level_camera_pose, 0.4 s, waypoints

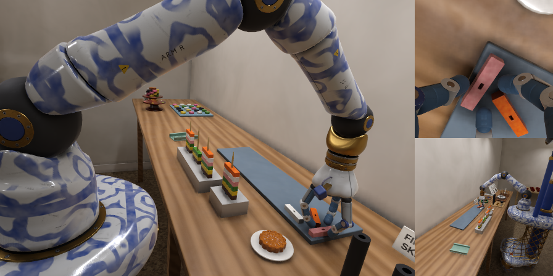R 299 346 480, 0 100 -1, -26 1 96, 35, tips 0 -25 147, 22 12 147, -22 13 147. Base. Camera 383, 2 31 95, 100 -7 0
R575587370500600499474501596035t500500500i500500500m500500500 B500500500

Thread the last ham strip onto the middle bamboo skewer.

R575588370500600499474501596031t500503500i497499500m503498500
